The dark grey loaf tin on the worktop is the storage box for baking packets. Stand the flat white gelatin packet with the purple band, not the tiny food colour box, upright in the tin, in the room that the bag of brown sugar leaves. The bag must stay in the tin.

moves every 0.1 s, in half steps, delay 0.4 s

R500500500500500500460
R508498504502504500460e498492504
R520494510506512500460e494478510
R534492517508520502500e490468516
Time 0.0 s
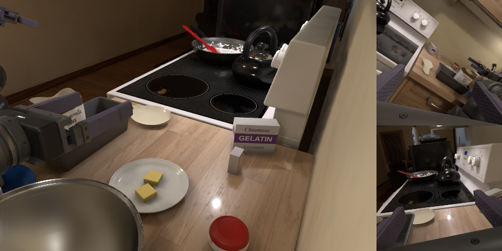C531 R464558364550507586586489451110e353541336 L353554515584507446453459422110e233538497

R544490521510528502460e488466518
R550492521512532504464e482476518
R550494521512534504500e478492514
R550496521510534504500e478496512
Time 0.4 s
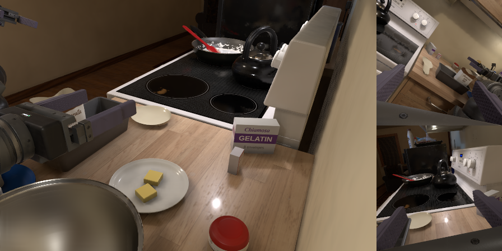C531 R467557366555505583583491445103e352538337 L353554515584507446453459422110e233538497

R550498519508534506500e488492510
R552504519506536508500e490500506
R554510523506536510500
R555514525504534512500
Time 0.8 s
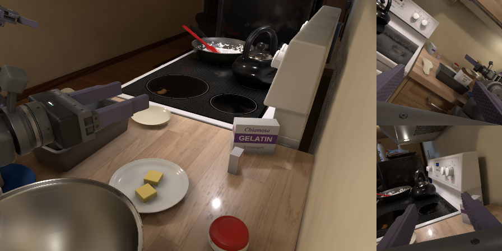C531 R478556370573500568568498427067e349534340 L353554515584507446453459422110e233538497

R559518527500530516500
R561524531498526522500
R561528533495522528500
R559528533493518530500e586484480
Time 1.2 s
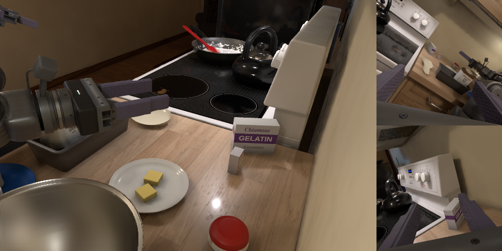C531 R489557375588503547547506412062e347535341 L353554515584507446453459422110e233538497

R557526533493514532500e592438498
R553524533495510534500
R551524533495506534500
R549526533495506534500 L500500502
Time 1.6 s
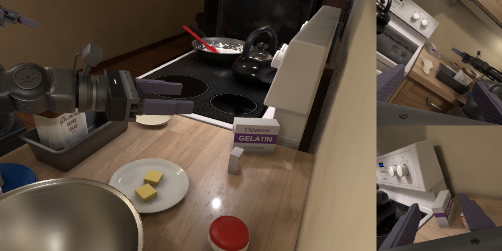C531 R502563382593520531529510405062e357544333 L353554515584507446453459422110e233538497

R549526531495508534500e588398578
R549526531493510532500e591436568
R549528531489512530500
R547528529487516526500
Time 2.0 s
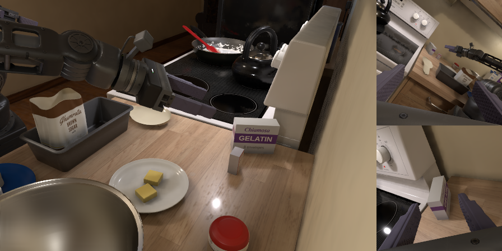C531 R514569389586544524520513403062e377524338 L353554515584507446453459422110e233538497

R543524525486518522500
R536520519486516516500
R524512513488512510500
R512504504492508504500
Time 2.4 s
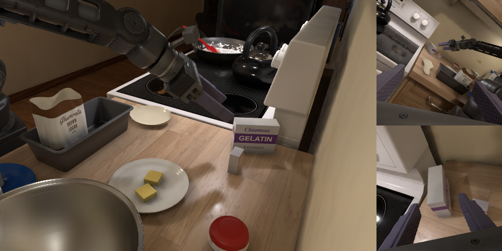C531 R525576396575565514509510401062e397508354 L353554515584507447454459421110e233538497

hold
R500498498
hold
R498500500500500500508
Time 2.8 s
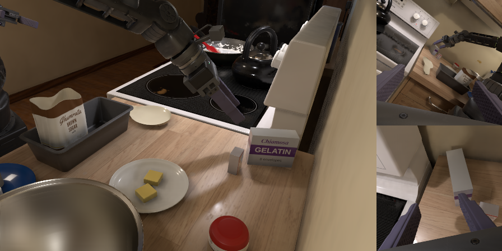C531 R533580400568573499498501400062e412502369 L354554515584507446454459422110e233538497

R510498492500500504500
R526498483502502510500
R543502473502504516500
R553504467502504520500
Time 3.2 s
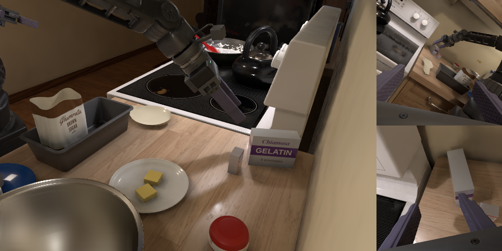C531 R533580400568573498497500400062e413501371 L354554515584507446453459422110e233538497

R557504465502504522500
R557504465500504522500
R555504467500504520500
R555508469502504518500
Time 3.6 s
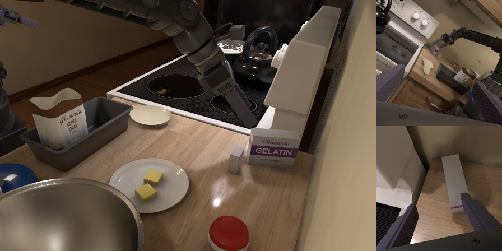C531 R538580397563578498496500400070e419508368 L353554515584507446453459422110e233538497

R547522477502502514500
R536540487500502506500
R528542491498502500500
R520532494
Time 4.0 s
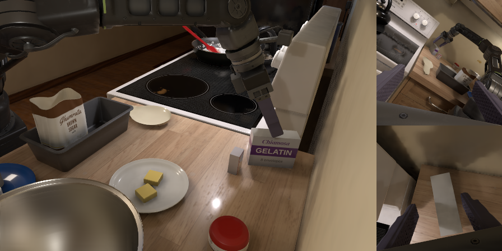C531 R552582388546589497493500400070e436524370 L354554515584507446454459421110e233538497

R510518496
R504506498
hold
R498496500
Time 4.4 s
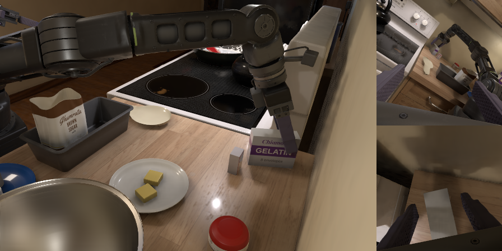C531 R560590386541591497492500400070e448538379 L354554515584507446454459422110e233538497

hold
hold
hold
hold
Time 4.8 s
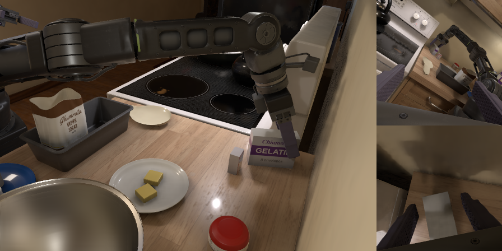C531 R561592386542591497492500400070e449540380 L354554515584507446453459422110e233538497

R496494498
hold
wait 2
R498498500500500500464
hold
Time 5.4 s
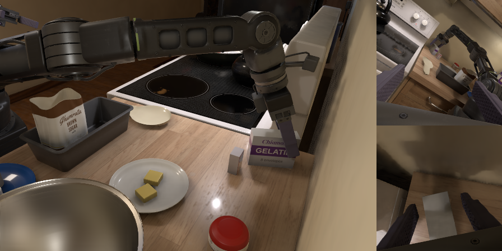C531 R561592386542591497492500400070e449539380 L354554515584507446453459422110e233538497

hold
hold
hold
hold
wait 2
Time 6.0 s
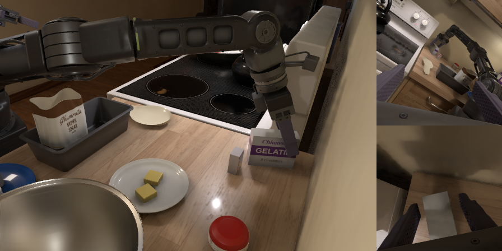C531 R561592386542591497492500400060e449539380 L354554515584507446453459422110e233538497

hold
hold
R488474502500498498497
R478446506500496496500
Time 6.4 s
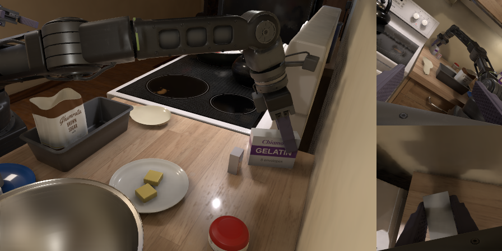C531 R561592386542591497492500400036e449539380 L354554515584507446453459422110e233538497

R474416505500488488500e457438463
R472402509500480482500
R456408519502474480500
R433428531502468484500
R413456538502468488500
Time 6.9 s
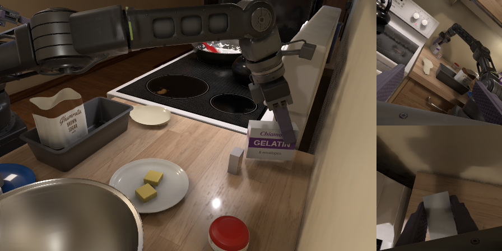C531 R559587386543590497493500400036e446535377 L354554515584507446453459422110e233538497

R403476544502468492500
R399488544502470496500
R397492544502470498500
R397494544502470498500
